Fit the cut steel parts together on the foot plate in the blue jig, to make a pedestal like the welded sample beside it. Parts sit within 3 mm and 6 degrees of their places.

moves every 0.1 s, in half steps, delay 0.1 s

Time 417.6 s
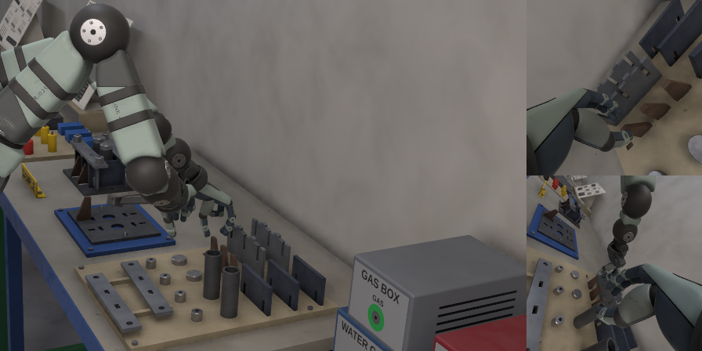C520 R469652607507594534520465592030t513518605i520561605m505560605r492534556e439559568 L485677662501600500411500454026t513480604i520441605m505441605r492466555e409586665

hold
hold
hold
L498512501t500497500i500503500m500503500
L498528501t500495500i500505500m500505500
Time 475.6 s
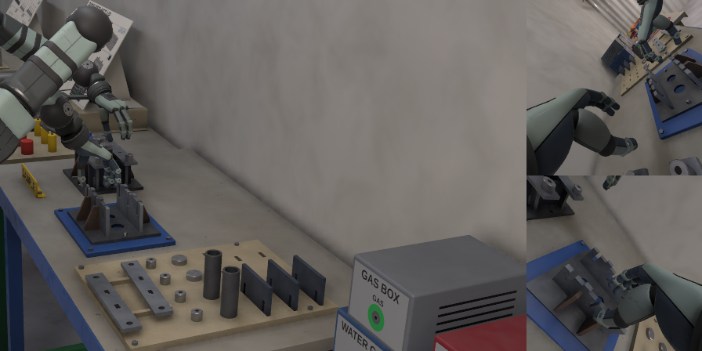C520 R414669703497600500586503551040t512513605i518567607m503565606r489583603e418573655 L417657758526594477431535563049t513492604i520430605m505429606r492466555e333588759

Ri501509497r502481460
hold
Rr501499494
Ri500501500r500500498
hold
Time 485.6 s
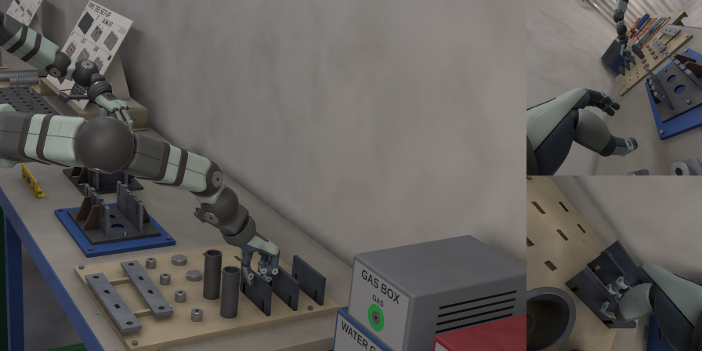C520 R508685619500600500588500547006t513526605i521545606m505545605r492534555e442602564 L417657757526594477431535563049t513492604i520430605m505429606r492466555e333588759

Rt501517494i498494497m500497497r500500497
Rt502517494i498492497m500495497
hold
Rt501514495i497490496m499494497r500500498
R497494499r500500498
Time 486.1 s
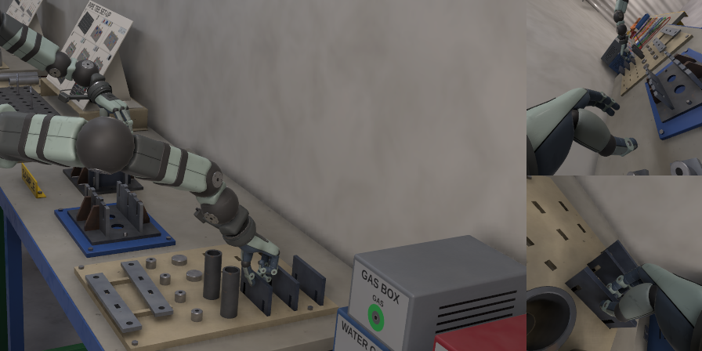C520 R508686619500600500588500547003t513529604i521545606m506545605r492534553e442602564 L418657757526594477431535563049t513492604i520430605m505429606r492466555e333588759

R497492499r500500498
R497486499
R497478499r500500498
R496474500
R497474502
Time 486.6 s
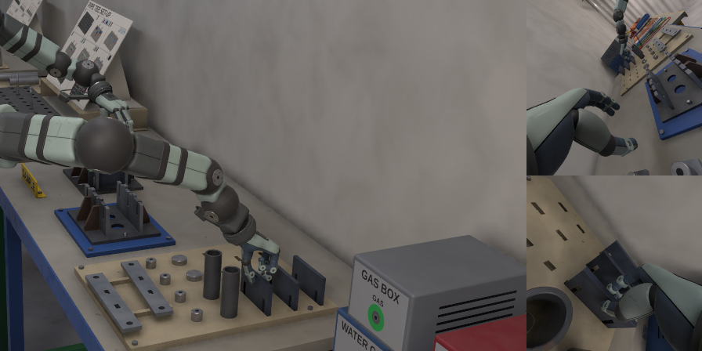C520 R508684619500600500588500547003t512529604i520544606m505545605r492534550e441602564 L418657757526594477431535563049t513492604i520430605m505429606r492466555e333588759

R497476502r500501498
R498480501
hold
hold
Rr500501499
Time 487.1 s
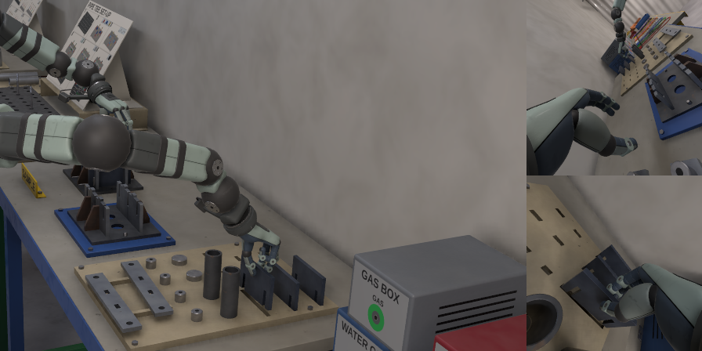C520 R508680619500600500588500547003t512529604i520544606m505545605r492535548e441601563 L418657757526594477431535563049t513492604i520430605m505429606r492466555e333588759

hold
R496490500
R490472504500498500500
R482450513500492500500
R460438534500480500500
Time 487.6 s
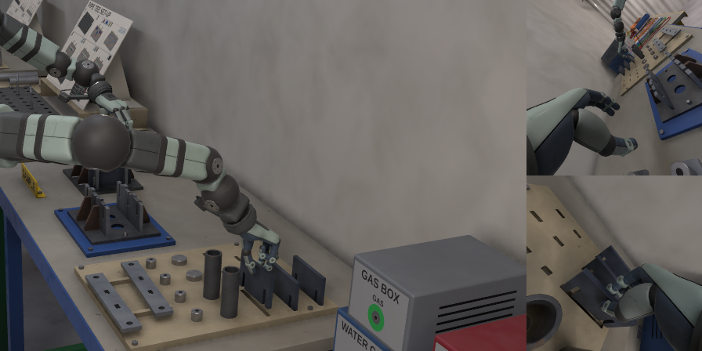C520 R507678619500600500588500547003t512529604i520544606m505545605r492536547e440600562 L418657757526594477431535563049t513492604i520430605m505429606r492466555e333588759

R436436557500468500500
R418444573500458500500
R408454584500450500500
R406466587500448500500
R406472590502448499500e513476528
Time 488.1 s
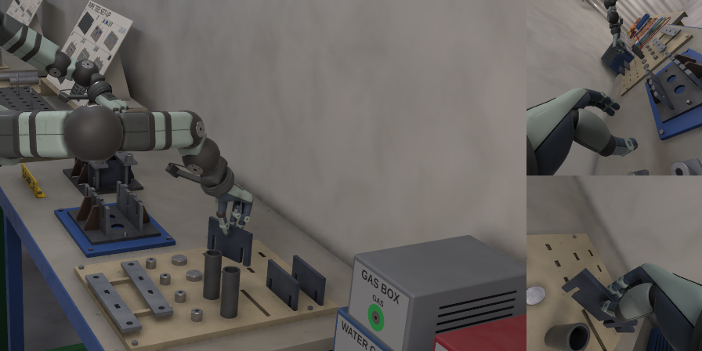C520 R491664635500600501569500573003t512529604i520544606m505545605r492536547e438596561 L417657757526594477431535563049t513492604i520430605m505429606r492466555e333588759

R404474591502448499500
R403474590502446499500
R404474588500446500500
R404474588500448500500
R403474590502448499500
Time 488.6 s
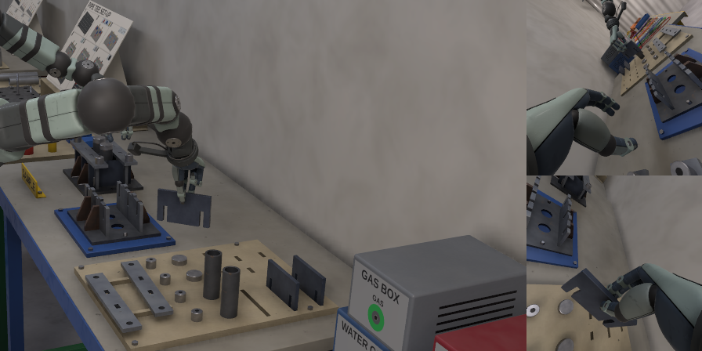C520 R466658660501600501525499597003t512529604i520544606m505545605r492536547e441586572 L418657757526594477431535563049t513492604i520430605m505429606r492466555e333588759

R404476588503448501500
R404480588501448502500
R406488587500448500500e513482600
R415506579502454499500
R430524565503462501500
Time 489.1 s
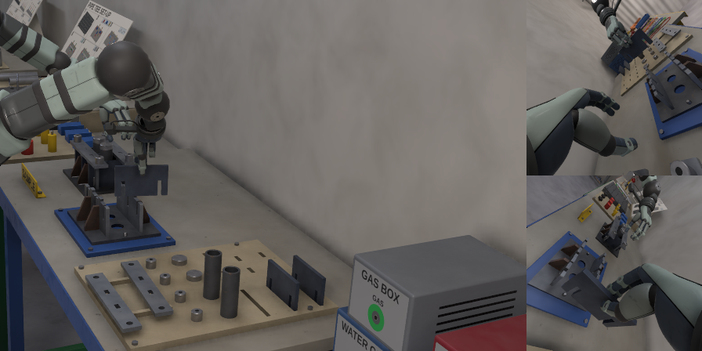C520 R440653684500600502476498597003t512529604i520544606m505545605r492536547e445577595 L417657757526594477431535563049t513492604i520430605m505429606r492466555e333588759

R460534537503476501500
R482534513502490499500
R496522498500498500500
hold
R500496496
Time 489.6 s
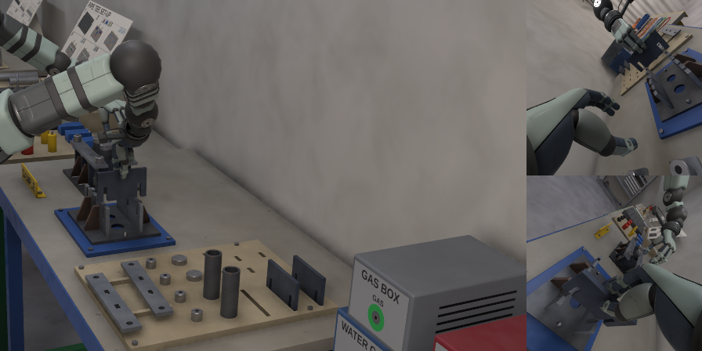C520 R430661694499600503458497591003t512529604i520544606m505545605r492536547e447580609 L417657758526594477431535563049t513492604i520430605m505429606r492466555e333588759

hold
hold
hold
R501496497t503515495i498491497
R501496494
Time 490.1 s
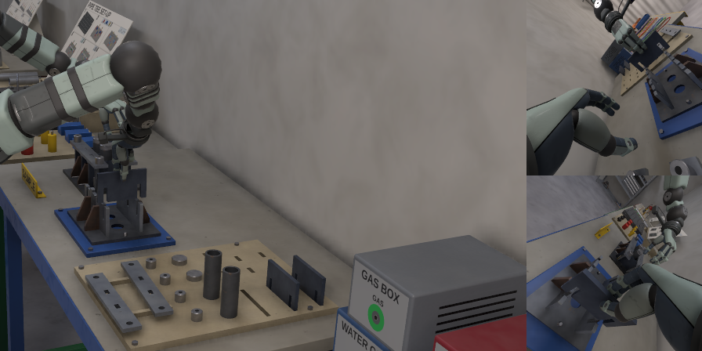C520 R430661694499600503458497591003t512529604i520544606m505545605r492536547e447580609 L417657758526594477431535563049t513492604i520430605m505429606r492466555e333588759

hold
hold
hold
hold
hold
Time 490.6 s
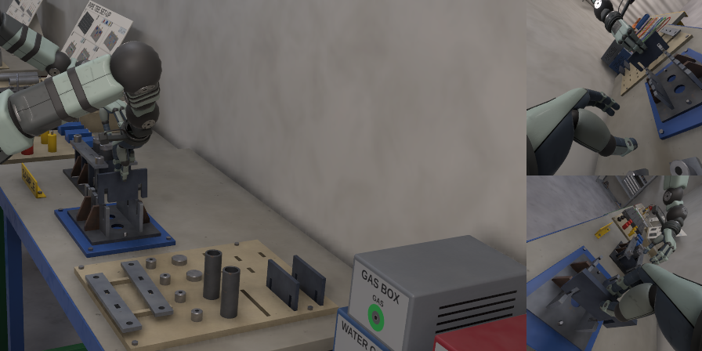C520 R431661694499600503458497591003t512529604i520544606m505545605r492536547e447580609 L417657758526594477431535563049t513492604i520430605m505429606r492466555e333588759

hold
R499498498501500502500
R499502498502502506500
R499502498
R499500498
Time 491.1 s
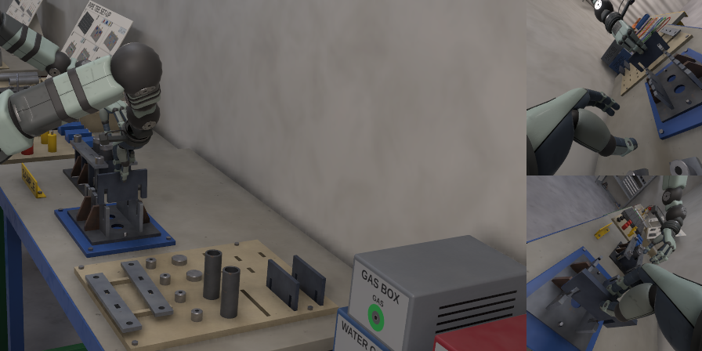C520 R430662694497600503458496591003t512529604i520544606m505545605r492536547e447581609 L417657758526594477431535563049t513492604i520430605m505429606r492466555e333588759

R497502499
R497508499
R499512498
R501516497
R501520497
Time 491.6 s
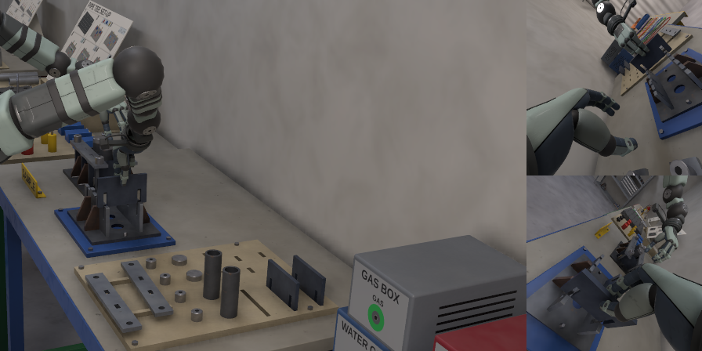C520 R430665694496600503459496591003t512529604i520544606m505545605r492536547e448582610 L417657758526594477431535563049t513492604i520430605m505429606r492466555e333588759

R498520497501500502500
R498518497510500505500
R499514498520500509500
R500510496
R500504496
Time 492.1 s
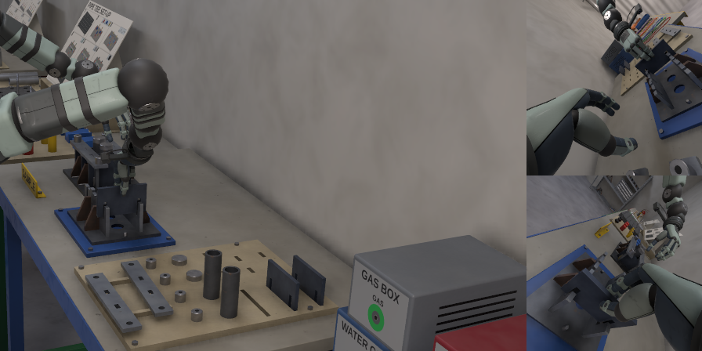C520 R430671695493599510459488590003t512529604i520544606m505545605r492536547e451589608 L417657758526594477431535563049t513492604i520430605m505429606r492466555e333588759

R500500496501500502500
R500498496
R502498492
R502498492499500498500
R500498496495500496500
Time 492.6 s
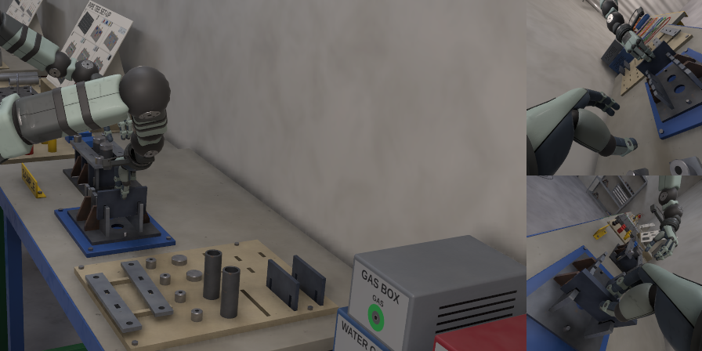C520 R431672694491599512459485590003t512529604i520544606m505545605r492536547e451590606 L417657758526594477431535563049t513492604i520430605m505429606r492466555e333588759

R497500502491500494500
R495504503489500493500
R495508503487500494500
hold
hold
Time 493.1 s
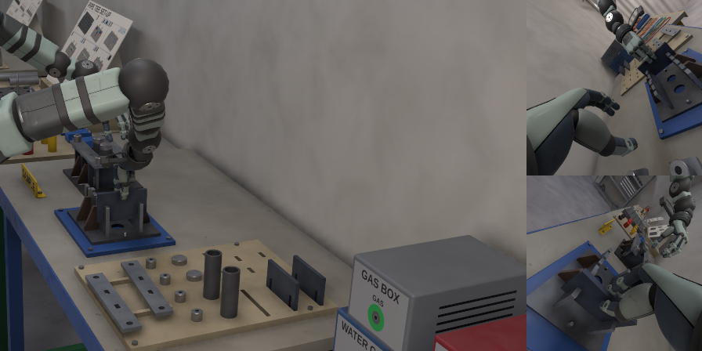C520 R431674694496600504459495591003t512529604i520544606m505545605r492536547e450588612 L417657758526594477431535563049t513492604i520430605m505429606r492466555e333588759

hold
hold
hold
R497496499
hold
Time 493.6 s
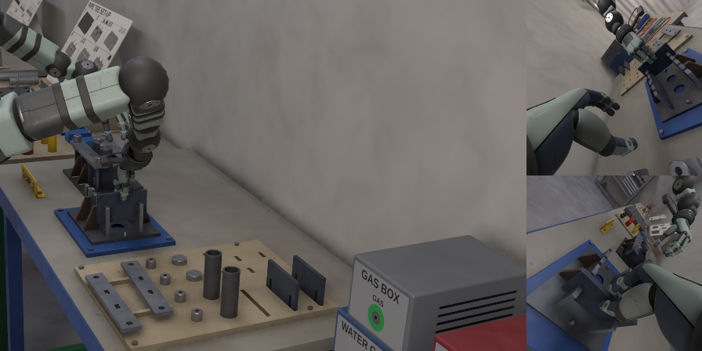C520 R431674694496600503459496591003t512529604i520544606m505545605r492536547e450587612 L417657758526594477431535563049t513492604i520430605m505429606r492466555e333588759

hold
hold
R498500497502500499500
R498504497504500500500m500495498
R498510497
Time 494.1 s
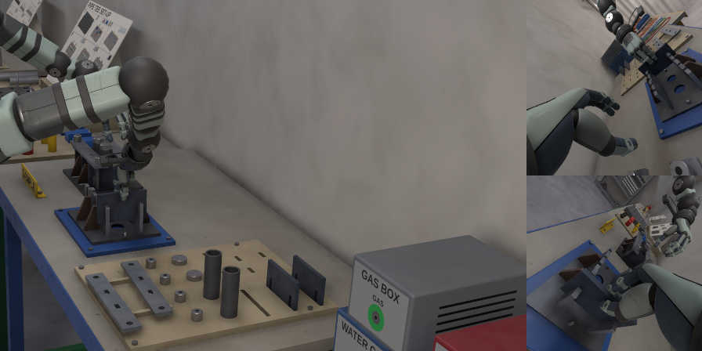C520 R430674694496600503459495591003t512529604i520544606m505545605r492536547e450588613 L417657758526594477431535563049t513492604i520430605m505429606r492466555e333588759

R498514497
R499518498
R499516498
R499512498
R499510498e505518504
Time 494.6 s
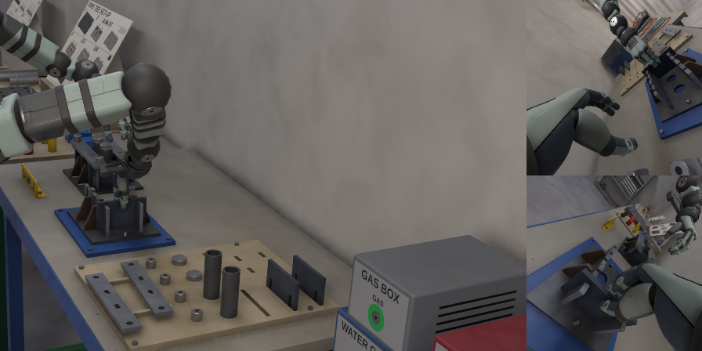C520 R430678694496600505459494591003t512529604i520544606m506545605r492536547e451591613 L417657758526594477431535563049t513492604i520430605m505429606r492466555e333588759

Re504514502
hold
hold
R496498498t502511497i499494498
Rt501504499i500498499m500498499
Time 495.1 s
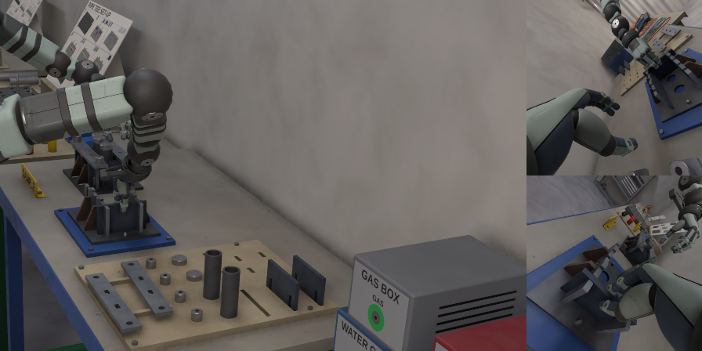C520 R430681694496600505459494591003t512529604i520544606m506545605r492536547e452593613 L417657758526594477431535563049t513492604i520430605m505429606r492466555e333588759

R498496497t500500499i500501500m500501500
Rt500499500
Ri499501500m500501500
R499494498t500499500i499501500m500501500
R501478497t500498500i499503500m500503500
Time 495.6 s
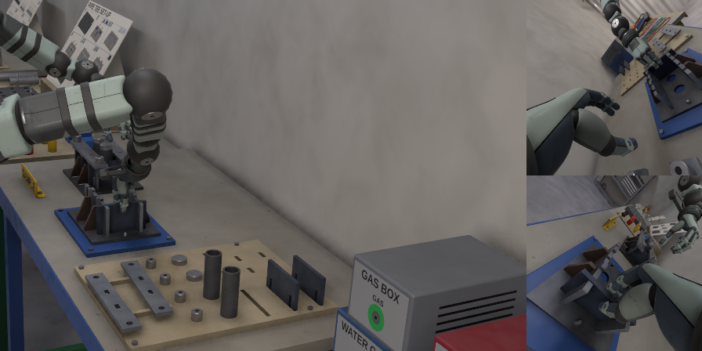C520 R430680694496600505459494591007t512526605i520546606m506547605r492536547e452592613 L417657758526594477431535563049t513492604i520430605m505429606r492466555e333588759

R506460491500504500500t500494500i499507500m500507500r500499502
R529448475500516500500t500491500i500514500m500510500r500498505
R554444454500526500500i501512499m500510500r500498505
R578456437497536499500t501496500i501508499r500499505
R591472426497544499500t501500500r500500504
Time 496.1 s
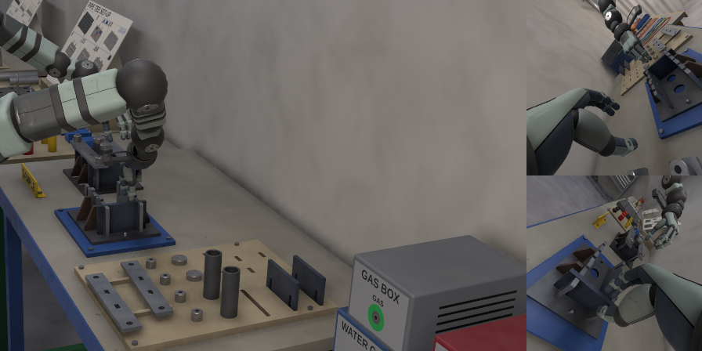C520 R437670689497600505469494595025t512519605i519557606m506556605r492534551e450586604 L417657758526594477431535563049t513492604i520430605m505429606r492466555e333588759

R599486424498548501500r500500503
R599494424498548501500t500502500r500500502e488518425
R599496424497548499500t500501500i500499500e487520435
R599496424497548499500r500500501e486518445
R597496425497548499500
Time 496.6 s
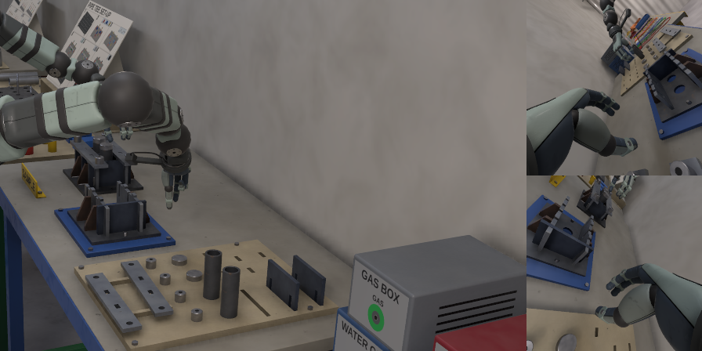C520 R463666669498600504512496599028t513519605i520560605m506559605r492534555e446588581 L417657757526594477431535563049t513492604i520430605m505429606r492466555e333588759

R599498424497548499500
R599496424497548499500
R599496424497548499500
R597498425497548499500
R596498428497548499500
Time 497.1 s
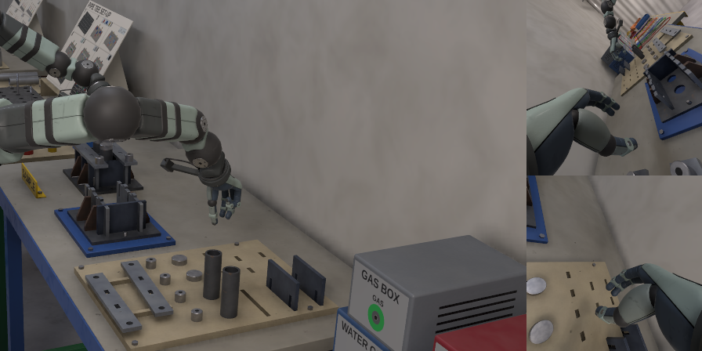C520 R490666649499600502554499584027t513519605i520559605m506559605r492534555e443592571 L417657757526594477431535563049t513492604i520430605m505429606r492466555e333588759

R596506428497548499500
R593514430499546498500e514512519
R579530438500540500500e519522523
R562542452500530500500
R537544472499518498500
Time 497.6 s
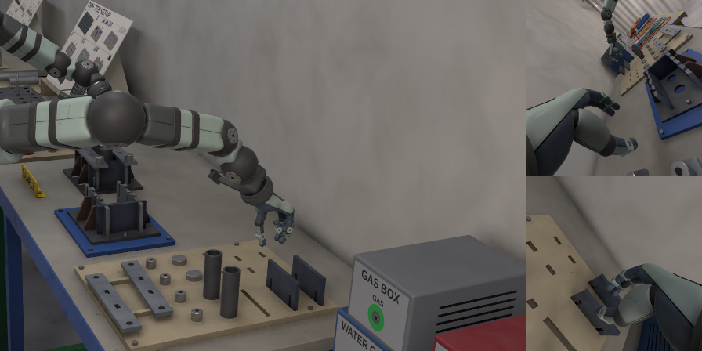C520 R516670629499600501584500554027t513519605i520559605m506559605r492534555e445594574 L417657757526594477431535563049t513492604i520430605m505429606r492466555e333588759

R514538489499508498500
R501520497
hold
R496498500
hold
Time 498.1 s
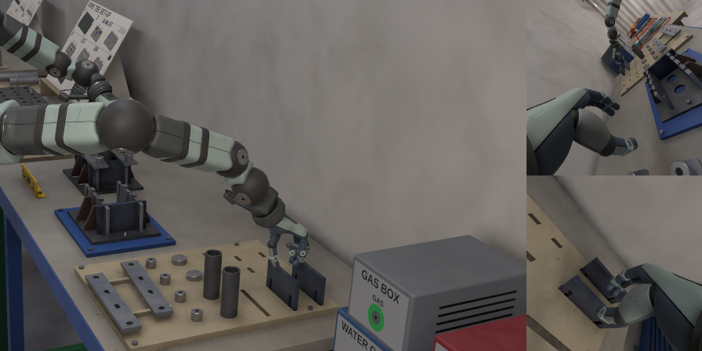C520 R521678625500600500589500546027t513519605i520559605m506559605r492534555e448598577 L418657757526594477431535563049t513492604i520430605m505429606r492466555e333588759

hold
hold
hold
R497498502
hold
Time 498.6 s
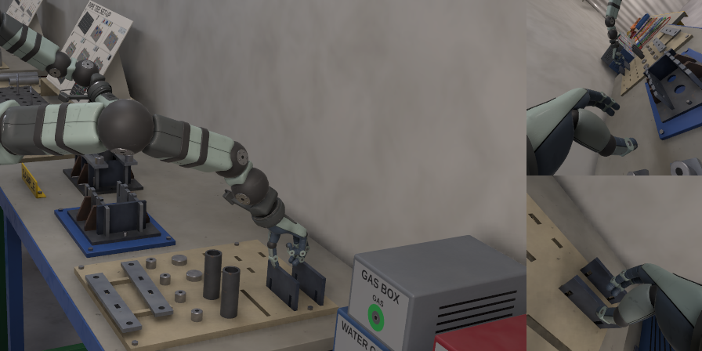C520 R521678626500600500589500546027t513519605i520559605m506559605r492534555e448598577 L418657757526594477431535563049t513492604i520430605m505429606r492466555e333588759

hold
hold
R497506499t500504500i500497500m500496500
R496518498t500505500i500495500m500495500
R497526499t500505500m500495500
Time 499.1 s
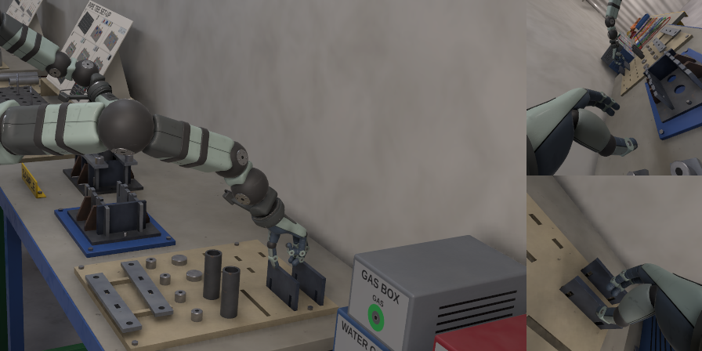C520 R521678626500600500589500546027t513519605i520559605m506559605r492534555e448598577 L417657757526594477431535563049t513492604i520430605m505429606r492466555e333588759

R499528498t500505500i500495500m500495500
R497522499t500504500i500495500m500495500
R497516499t500505500i500495500m500495500
R497508499t500505500i500495500m500494500
Rt500505500i500495500m500494500
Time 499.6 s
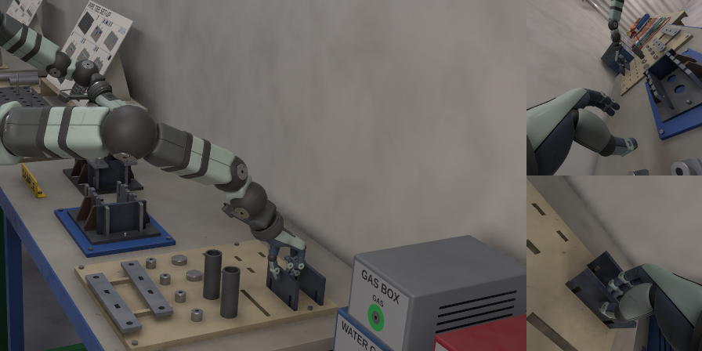C520 R521685626500600500589500546011t513527605i520551605m506551605r492534555e449601579 L418657757526594477431535563049t513492604i520430605m505429606r492466555e333588759

R497498499t500499500i500495500m500494500
Ri500494500m499499500
Rt500506498i500498499m499498498
Rt501514496i499497498m499496497r500500498
Rt502520493i498495497m500492496
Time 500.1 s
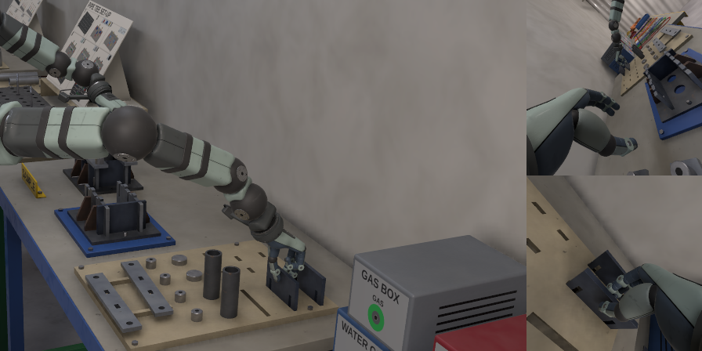C520 R521686626500600500589500546006t513527605i520545606m505546606r492534555e449601579 L418657757526594477431535563049t513492604i520430605m505429606r492466555e333588759

Rt502520493i498493497r500500497
Rt502518493i498492497m499491496
Rr500500498
R497494499r500500498
R497490499r500500498
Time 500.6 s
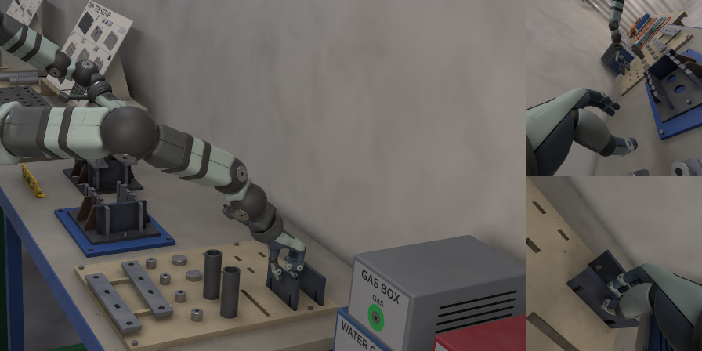C520 R521686626500600500589500546003t513531604i520546605m505546605r492534552e449601579 L417657757526594477431535563049t513492604i520430605m505429606r492466555e333588759

R497486499
R498478501r500500498
R494462502
R486446509500496500500
R466434524500486500500m500490495r500501498
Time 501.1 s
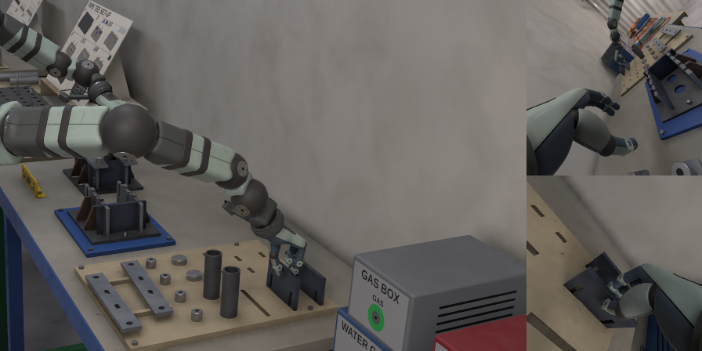C520 R521682626500600500589500546003t513531604i520546606m505546606r492534549e448599578 L418657757526594477431535563049t513492604i520430605m505429606r492466555e333588759

R444430542499476498500
R422440561499466498500e487478487
R411452573500460500500
R404464577500458500500t501517493i498491496m499491495r500501499
R403472578500456500500
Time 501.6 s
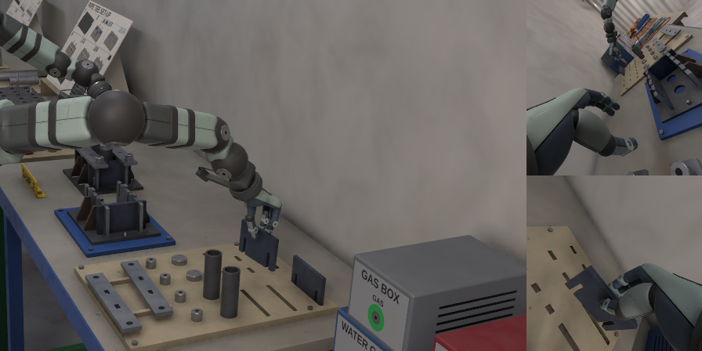C520 R505668639500600500574500567003t514531604i520547606m506546606r492535548e444593573 L417657757526594477431535563049t513492604i520430605m505429606r492466555e333588759

R401476579498456501500
R402476581500456500500
R404476580500456500500
R403478578500456500500e511482543
R401478579500456500500
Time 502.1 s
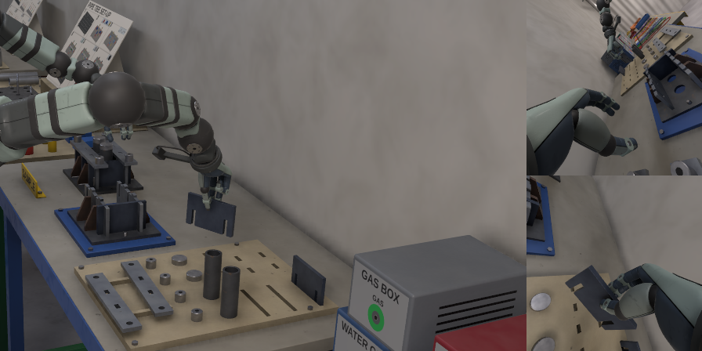C520 R480661660500600500541500591003t513531604i519546605m506546605r492536547e444586578 L418657757526594477431535563049t513492604i520430605m505429606r492466555e333588759

R403478578501456502500
R403476578501456502500
R403476578500456500500
R403478578500456500500
R403480578500456500500
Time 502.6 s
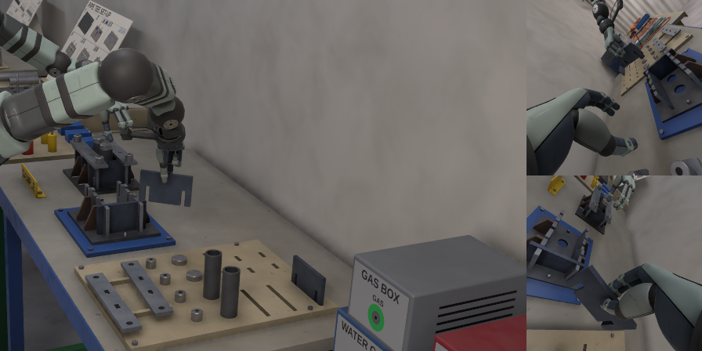C520 R454656682500600500501500600003t513531604i519546605m506546605r492536547e446579594 L418657757526594477431535563049t513492604i520430605m505429606r492466555e333588759

R404484577500456500500e498492587
R405494574501458502500
R417512564501462502500
R433526552502470499500
R460534530502482499500
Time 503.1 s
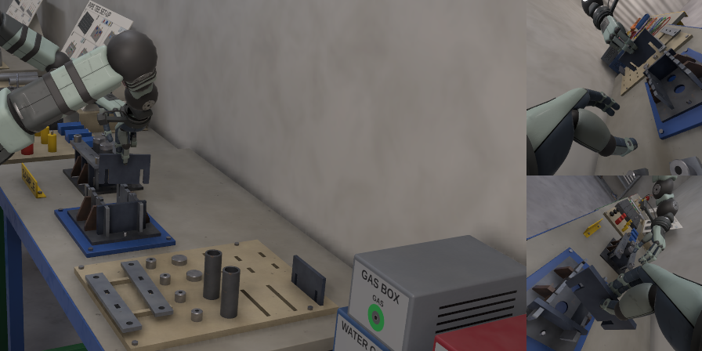C520 R431654701500600500465500594003t513531604i519547605m506546605r492536547e444577617 L417657758526594477431535563049t513492604i520430605m505429606r492466555e333588759

R483532511t500517494i499492497r500501500
R497520499501498502500
hold
R500496496
hold
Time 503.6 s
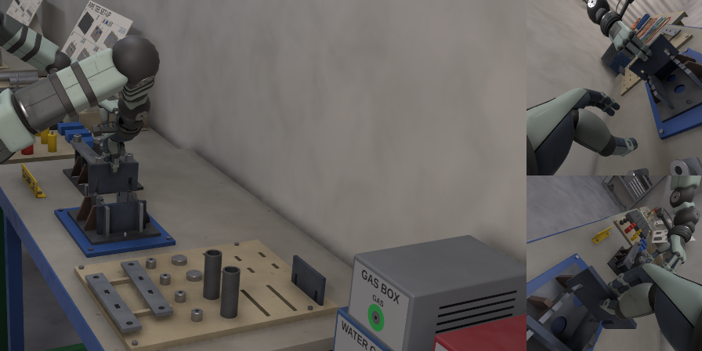C520 R423662708499600500454499589003t513530605i520546605m506546605r492537547e444580625 L417657758526594477431535563049t513492604i520430605m505429606r492466555e333588759

hold
hold
R501496494
hold
R501496494
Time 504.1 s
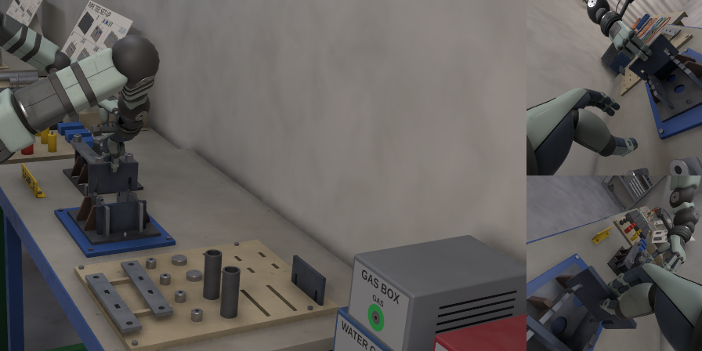C520 R423662708499600500454499589003t513530605i520546605m506546605r492537547e444580625 L417657758526594477431535563049t513492604i520430605m505429606r492466555e333588759

hold
hold
hold
hold
hold
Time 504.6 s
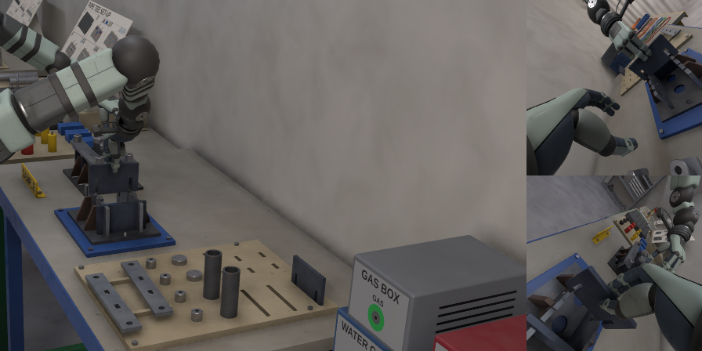C520 R424662707499600500454499589003t513530605i520546605m506546605r492537547e444580624 L417657758526594477431535563049t513492604i520430605m505429606r492466555e333588759

hold
R496496498504496495500
R493498497507490493500
hold
R498500497
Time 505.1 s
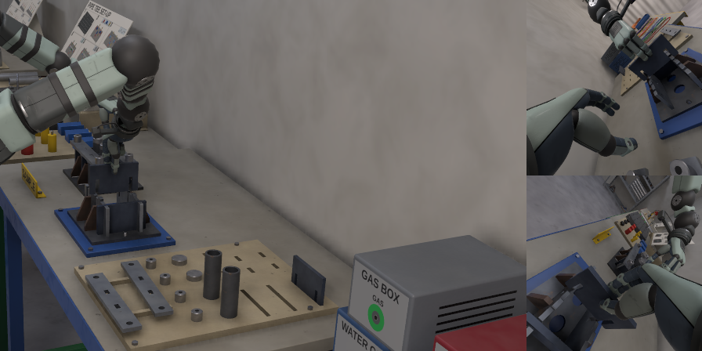C520 R423662708502600503451499587003t513530605i520546605m506546605r492537547e444580624 L417657758526594477431535563049t513492604i520430605m505429606r492466555e333588759

R498504497
R498508497
R498512497
R501516497
R501520497
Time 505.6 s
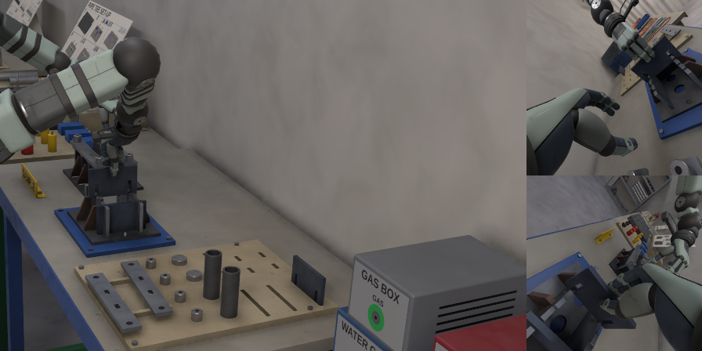C520 R423665707502600503450498587003t513530605i520546605m506546605r492537547e445581625 L417657758526594477431535563049t513492604i520430605m505429606r492466555e333588759

R498520497503500501500
R498516497512500504500
R500514496520500509500
R500510496514500508500
R500506496
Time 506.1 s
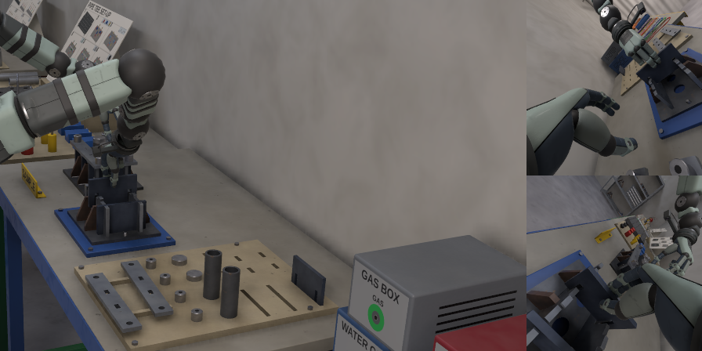C520 R423670708500600509450492586003t513530605i520546605m506546605r492537547e448587623 L417657758526594477431535563049t513492604i520430605m505429606r492466555e333588759

R500500496
R501498494
R502496492
R502498492
R500498496496500498500
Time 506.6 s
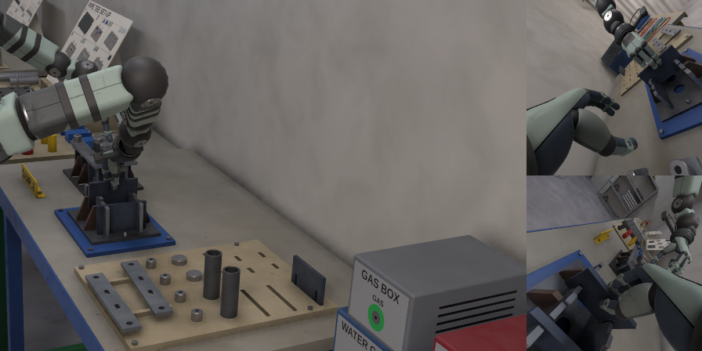C520 R423672707498599513450488586003t513530605i520546605m506546605r492537547e449589622 L417657758526594477431535563049t513492604i520430605m505429606r492466555e333588759

R497500499490500495500
R495504503489500493500
R495508503489500493500
hold
hold
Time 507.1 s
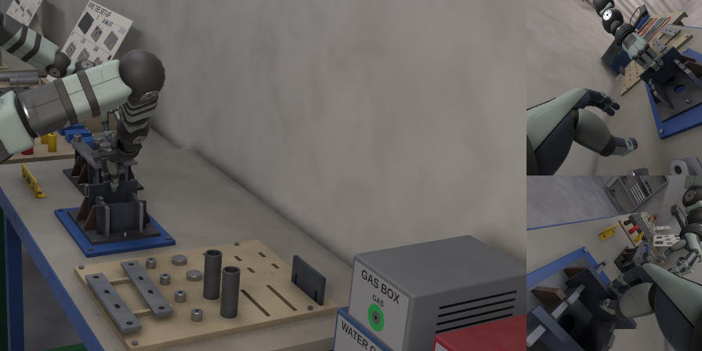C520 R423674707502600505450497587003t513530605i520546605m506546605r492537547e447587627 L417657758526594477431535563049t513492604i520430605m505429606r492466555e333588759

R501494497500500500500
hold
hold
hold
R498496497
